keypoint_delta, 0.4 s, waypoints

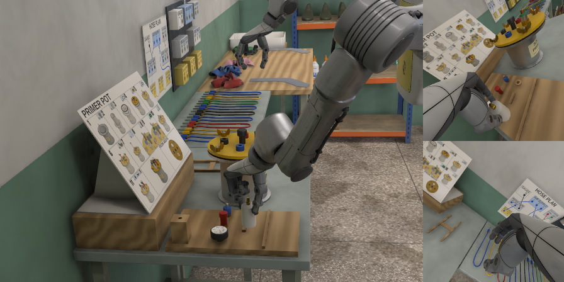R 122 384 1840, 0 100 0, -99 0 16, 44, tips 14 20 134, 26 81 135, 7 81 136, -11 44 71. L 50 575 1147, 0 100 1, 71 1 -71, 16, tips 15 -27 134, 16 -70 135, 7 -48 68, -11 -47 60. Base. Camera 687, -2 34 94, 100 6 0

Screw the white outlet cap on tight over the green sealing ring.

R500500500505500500496500502t500500500i500500500m500500500r500500500 L488439553493501516507501485t503465487i507533486m500500500 B500500500
